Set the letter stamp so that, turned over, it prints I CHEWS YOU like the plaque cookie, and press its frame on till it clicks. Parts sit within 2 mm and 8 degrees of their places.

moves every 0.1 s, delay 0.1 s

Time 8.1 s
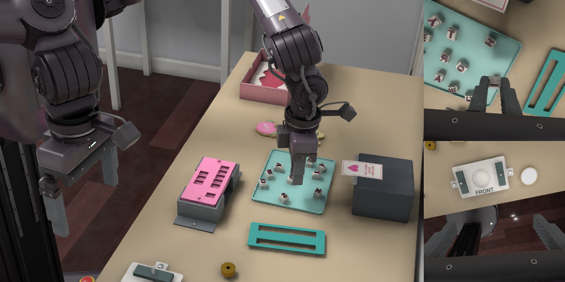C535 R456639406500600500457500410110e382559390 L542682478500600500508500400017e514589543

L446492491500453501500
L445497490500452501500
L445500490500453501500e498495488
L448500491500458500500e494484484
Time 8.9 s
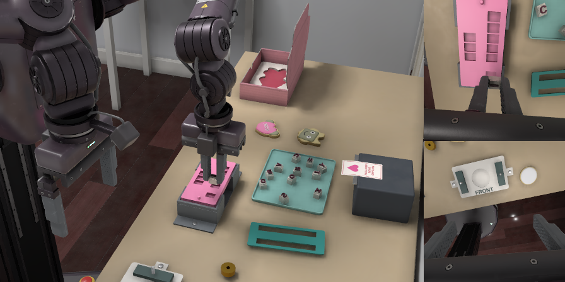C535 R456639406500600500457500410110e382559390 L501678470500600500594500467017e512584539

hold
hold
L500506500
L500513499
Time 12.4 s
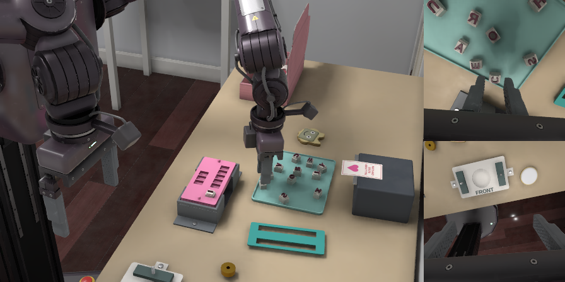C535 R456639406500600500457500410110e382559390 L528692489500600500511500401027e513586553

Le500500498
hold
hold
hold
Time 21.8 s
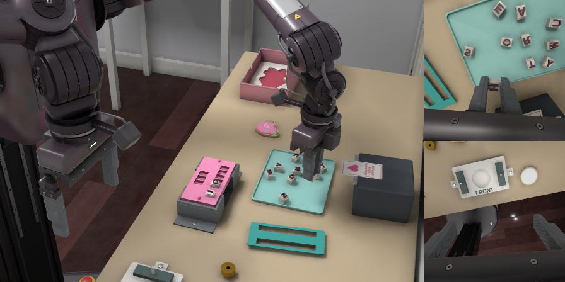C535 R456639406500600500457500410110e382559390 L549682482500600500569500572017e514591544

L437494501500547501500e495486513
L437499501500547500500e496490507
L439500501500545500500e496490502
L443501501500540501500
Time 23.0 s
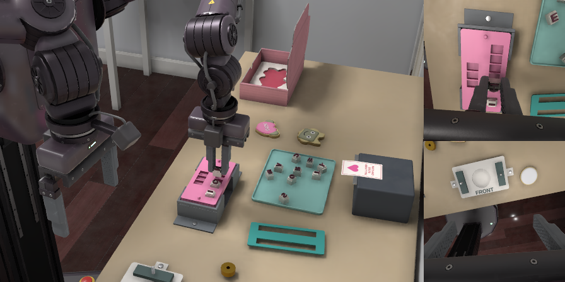C535 R456639406500600500457500410110e382559390 L504681481499600500595500468017e512583550

L500509501
L500506501
L499505501
L499504501
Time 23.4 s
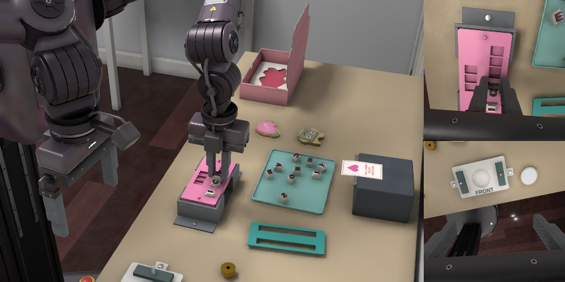C535 R456639406500600500457500410110e382559390 L504684481499600500595500468017e512585549

L499504501
L499504501
hold
hold
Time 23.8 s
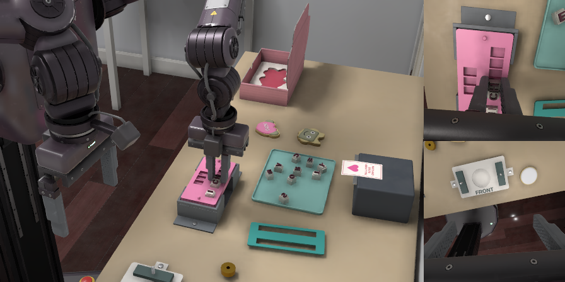C535 R456639406500600500457500410110e382559390 L504686481500600500595500468017e513586548

hold
hold
L500500501500500500510
hold
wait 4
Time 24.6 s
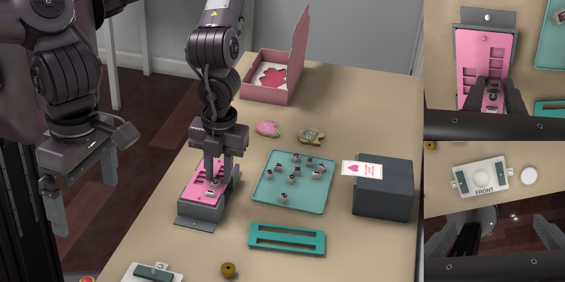C535 R456639406500600500457500410110e382559390 L504687481500600500595500468027e513586548

L499493501
L499482501
L510477507500509500500
L527480516500523500500e493485518
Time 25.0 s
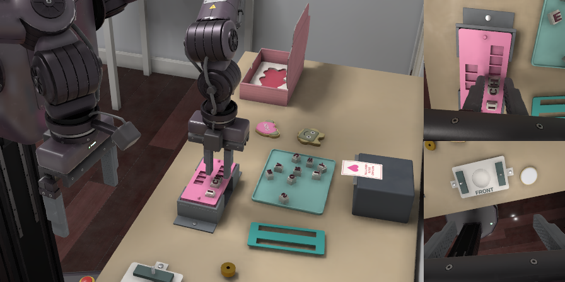C535 R456639406500600500457500410110e382559390 L504682482500600500594500466027e512585549

L541488524500535500500
L549498528500543500500
L547511527500545500500
L540524523500544499500e505516509
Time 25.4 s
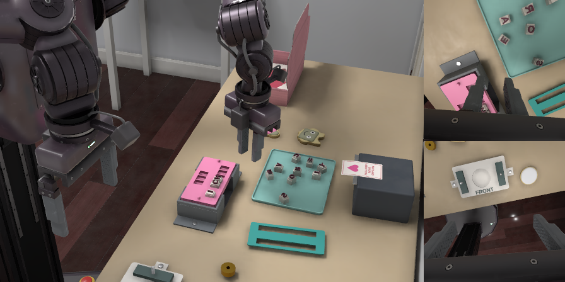C535 R456639407500600500457500410110e382559390 L523679492499600500562501422027e510580558

L527530516500534499500e508524506
L512529508500518499500e508523501
L502519502500506499500
L499507500
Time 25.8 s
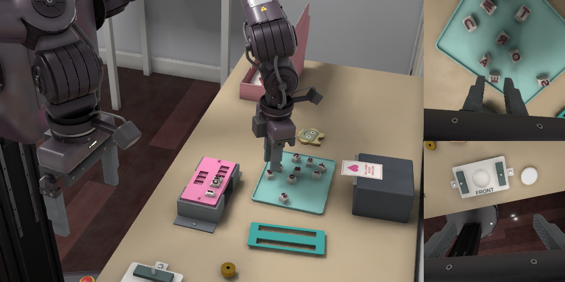C535 R456639407500600500457500410110e382559390 L533691498500600500526500403027e512588561

L499501500
hold
hold
hold
L499503501
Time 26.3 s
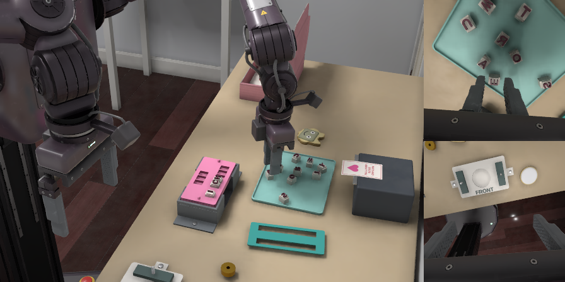C535 R456639407500600500457500410110e382559390 L533692498500600500526500403027e512589561

L499506501
L499507501
L499506501
L499505501
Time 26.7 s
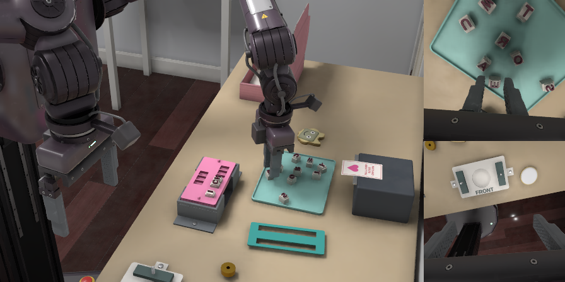C535 R456639407500600500457500410110e382559390 L533694498500600500526500403027e513591561

L499504500
hold
hold
L499499501500500500473
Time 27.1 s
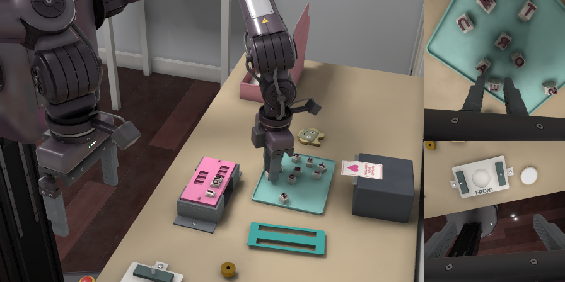C535 R456639406500600500457500410110e382559390 L533696498500600500526500403027e513592560

hold
hold
hold
hold
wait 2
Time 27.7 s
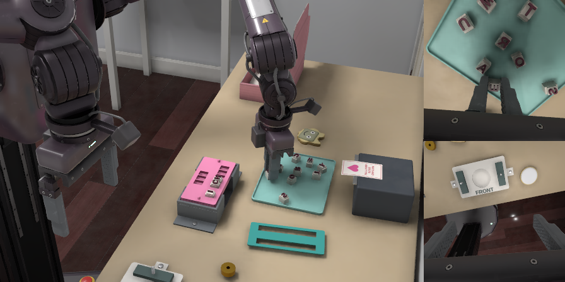C535 R456639406500600500457500410110e382559390 L533696498500600500526500403017e513592560

hold
L499489501
L498477500499498500500
L490466497500486500500
L481461493500472500500e495486502
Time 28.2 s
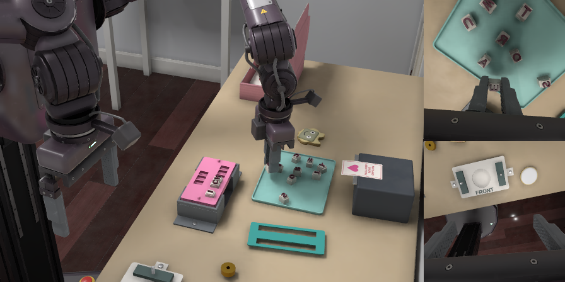C535 R456639406500600500457500410110e382559390 L532689497500600500530500405017e512590562

L468468487500463500500e497489496
L458479482500458501500e500494489
L454491480500457501500e500491481
L456499481500459500500e502496479
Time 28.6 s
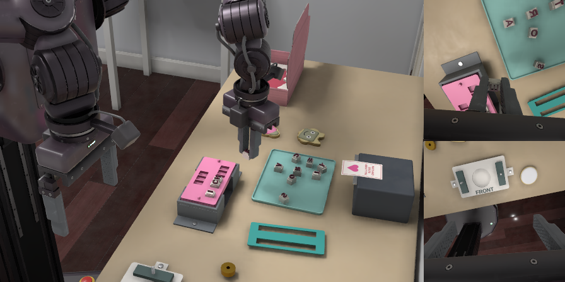C535 R456639407500600500457500410110e382559390 L517677490500600500577500437017e511585562

L468506487500472500500e504504482
L481511493500486501500e504507487
L492509498500494501500
L498503501
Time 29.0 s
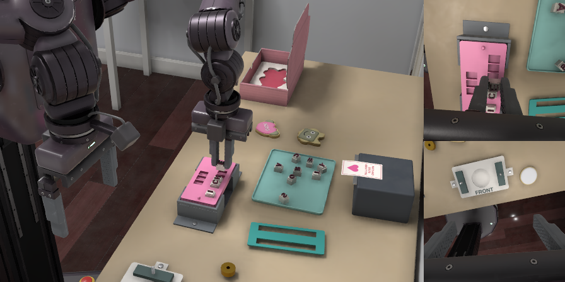C535 R456639406500600500457500410110e382559390 L505681485500600500595500467017e512585554

hold
L499499501
L499500501
L499504501
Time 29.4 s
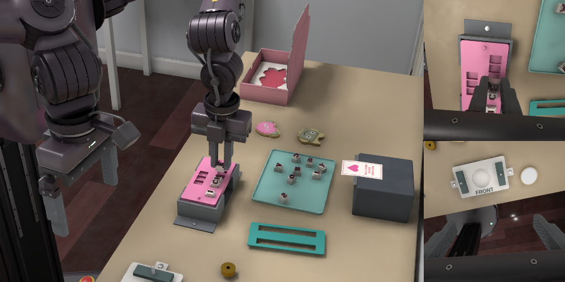C535 R456639406500600500457500410110e382559390 L505681485500600500595500468017e512585554

L499509501
L499509501
L499507501
L499505501
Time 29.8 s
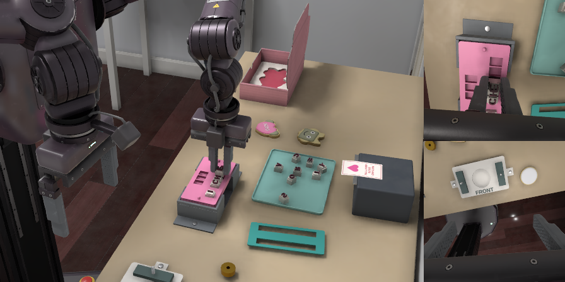C535 R456639406500600500457500410110e382559390 L505684485500600501595500468017e513587553

L499504501
L500504501
L500503501
L499501501
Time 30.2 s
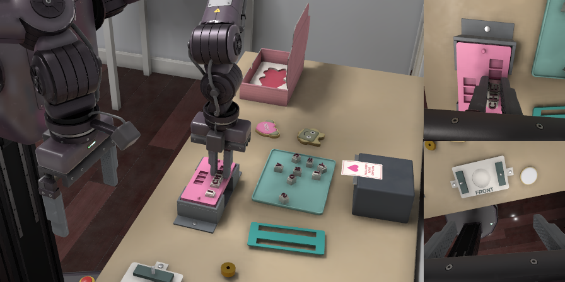C535 R456639406500600500457500410110e382559390 L505686485500600500595500468017e513588552

L499500501
hold
hold
L499500501500500500510
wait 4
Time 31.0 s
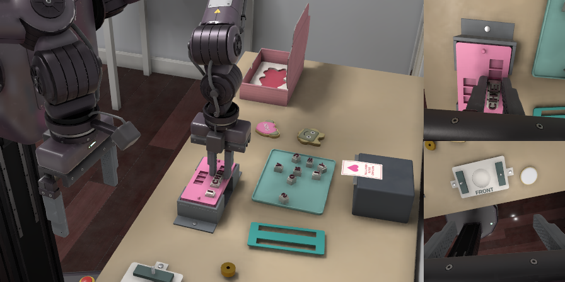C535 R456639406500600500457500410110e382559390 L505687485500600500595500468027e513588552

hold
L500494501
L500483501
L510477505500508500500
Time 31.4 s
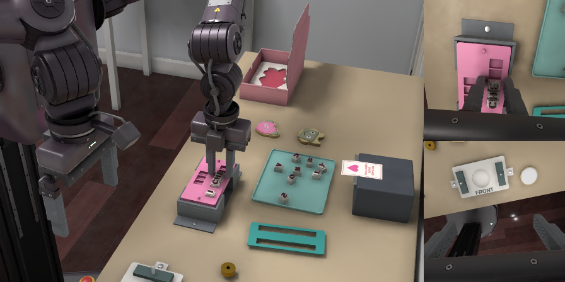C535 R456639406500600500457500410110e382559390 L505685485500600501595500468027e513588553

L527479513500520500500e493485516
L541485519500531500500
L548493522500540500500
L550499523500545500500
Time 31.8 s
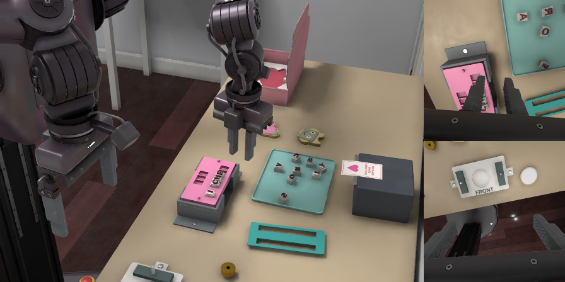C535 R456639406500600500457500410110e382559390 L519677491500600500578500437027e510583559

L551500523500547500500e497495507
L550501523500547500500e497493501
L550503523499547499500e499496496
L546512520499544499500e505509494
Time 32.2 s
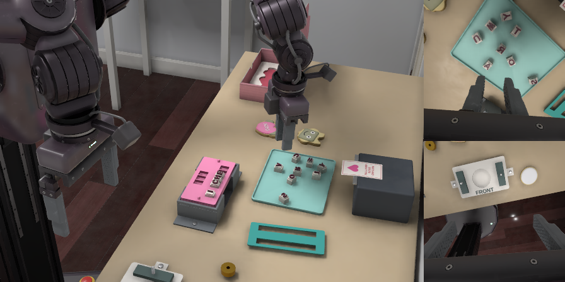C535 R456639407500600500457500410110e382559390 L541678501499600500518500402027e509580563

L539524517500540499500e511525494
L525531513500530499500e512531495
L511529507500516499500e509527496
L502519502e505518499
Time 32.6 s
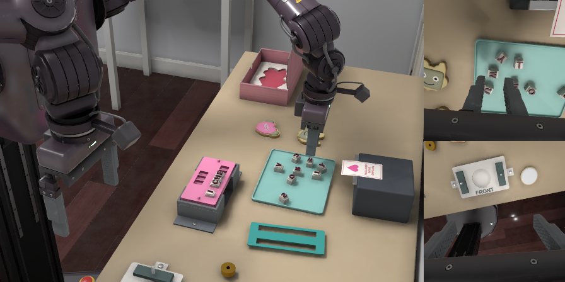C535 R456639407500600500457500410110e382559390 L556688508499600500467500406027e512588561

hold
L498500500500500500500
hold
hold
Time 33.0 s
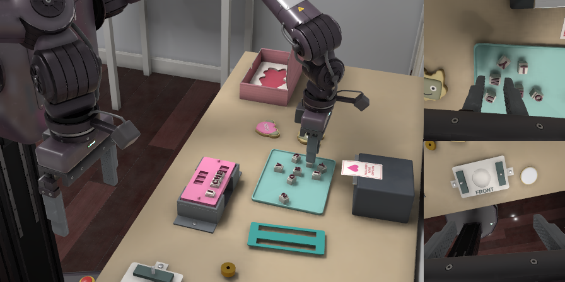C535 R456639407500600500457500410110e382559390 L557692508500600500465500406027e513593562

L499503500
L499506499
L499507500
L498507501e502509499
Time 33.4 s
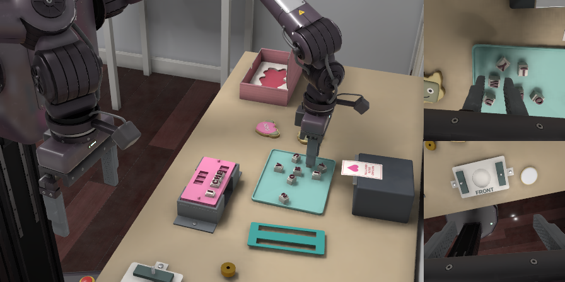C535 R456639407500600500457500410110e382559390 L557694508500600500465500406027e513593561

L498505501e502510500
L499503501e502508498
hold
L499500500
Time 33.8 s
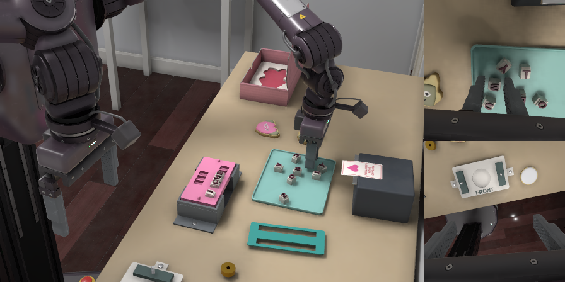C535 R456639407500600500457500410110e382559390 L556696508500600500465500406027e514597562

hold
L499499500500500500473
hold
hold
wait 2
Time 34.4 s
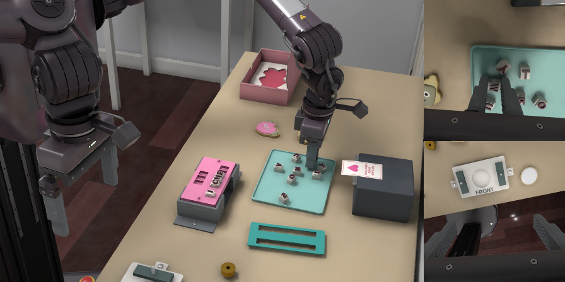C535 R456639407500600500457500410110e382559390 L557696508500600500465500406017e514597561

hold
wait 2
L499489501
L497477500500498500500
L490465497500488500500
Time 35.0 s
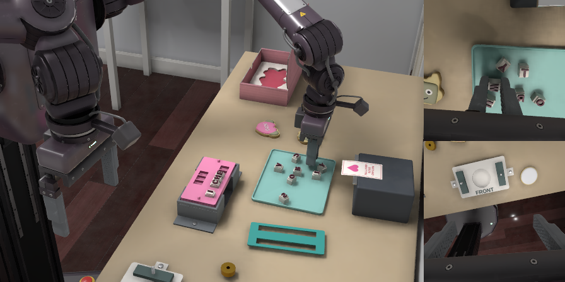C535 R456639407500600500457500410110e382559390 L557693508500600500465500406017e514596562

L480460494500476500500
L467468489500465500500e495488507
L457480485500458500500e496489503
L452490483500455500500e499496499
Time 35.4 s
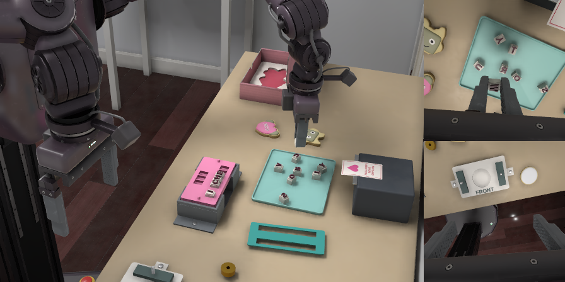C535 R456639407500600500457500410110e382559390 L546679504500600500507500400017e511590566

L451496482500455501500e501500497
L451500483500455501500e501496492
L452500483500456500500e501493489
L452500483500458500500e500488484
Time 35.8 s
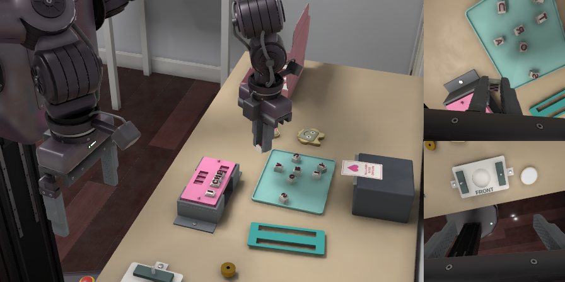C535 R456639407500600500457500410110e382559390 L525677496501600500568500427017e511588566

L454501484499461501500e499485481
L466506489500474501500e501493483
L480511494500487501500e503503488
L491509497
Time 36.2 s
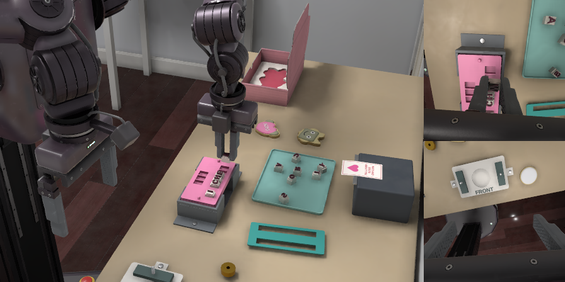C535 R456639406500600500457500410110e382559390 L508679489500600501594500466017e511584559

hold
hold
hold
L499505501
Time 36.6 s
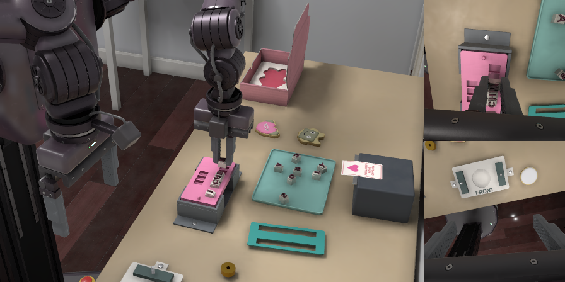C535 R456639406500600500457500410110e382559390 L506681489500600500595500468017e511585557

L499510501500499500500
L499509501
L500506501
L500505501
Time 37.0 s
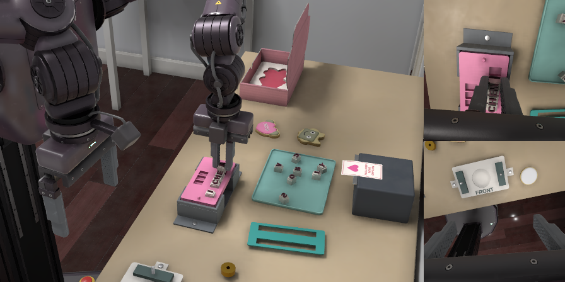C535 R456639406500600500457500410110e382559390 L506684489500600500595501469017e512586557

L499504501
L499504501
L499503501
L500502501
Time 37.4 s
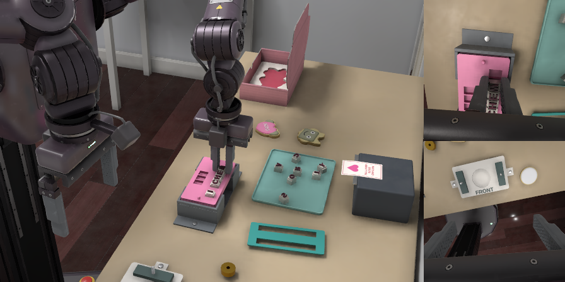C535 R456639406500600500457500410110e382559390 L506686489500600500595500469017e513588556

hold
hold
L499500501500500500510
hold
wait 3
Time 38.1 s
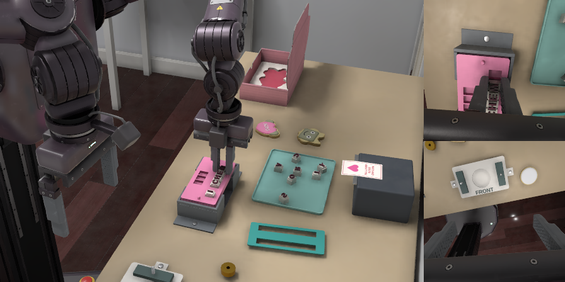C535 R456639406500600500457500410110e382559390 L506687489500600500595500469018e513588556

hold
L500498501
L499488501
L502478500500501499500
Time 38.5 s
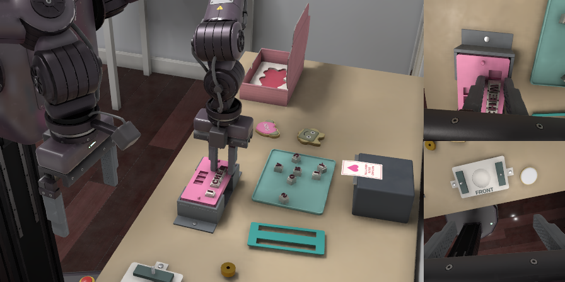C535 R456639406500600500457500410110e382559390 L506686489499600500595501469027e513588556

L518477494500509499500
L536482486500517500500e497487488
L549492481500524501500e499491478
L553504480500528500500e502500471
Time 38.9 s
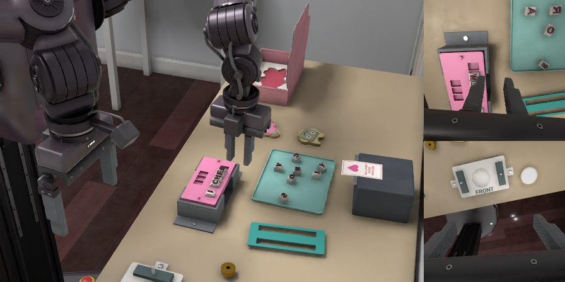C535 R456639407500600500457500410110e382559390 L518677485500600500588500452027e511583555

L547519482500528499500e503507468
L536530486500526499500
L520530493499517500500
L507524499499507499500
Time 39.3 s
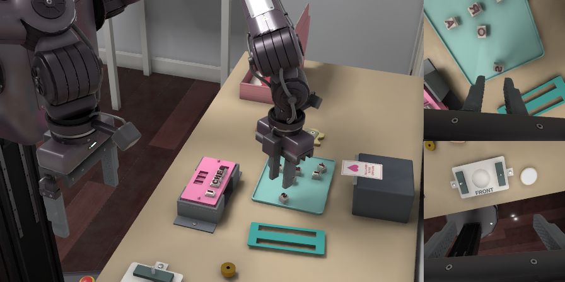C535 R456639406500600500457500410110e382559390 L537687477499600501562501422027e512585542

L500514502
hold
L499500501500500500500
hold
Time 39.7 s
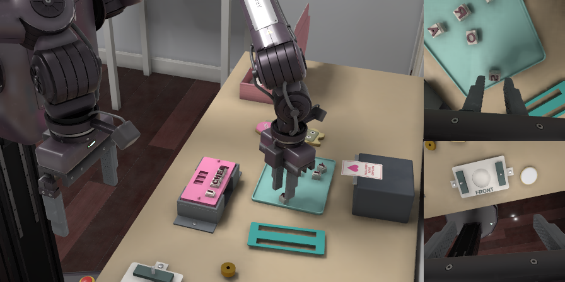C535 R456639407500600500457500410110e382559390 L537692477500600500560500420027e513589540

hold
L499503501
L499507501
L499508501
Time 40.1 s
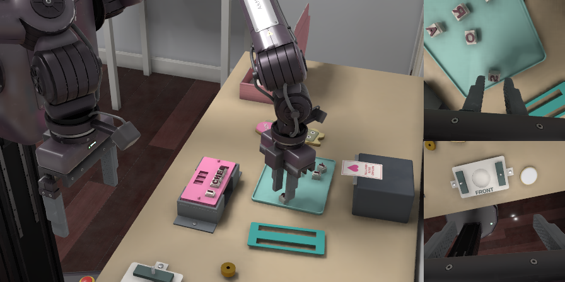C535 R456639406500600500457500410110e382559390 L537693477500600500560500420027e513589540

L499507501
L499505501
L499503501
L499501501
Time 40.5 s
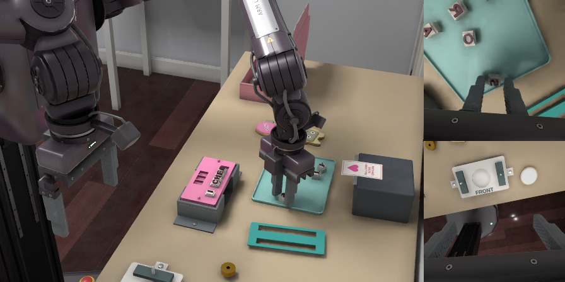C535 R456639406500600500457500410110e382559390 L537696477500600500560500420027e514591539

hold
L499499501500500500473
hold
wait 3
L500500501
